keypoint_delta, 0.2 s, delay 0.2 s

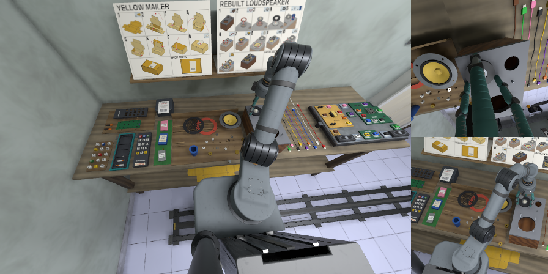R 321 651 603, 0 100 0, 81 0 58, 81. Base. Camera 1613, 0 85 53, 100 0 0

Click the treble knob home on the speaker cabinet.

R500493501496499495504501501 B500500500
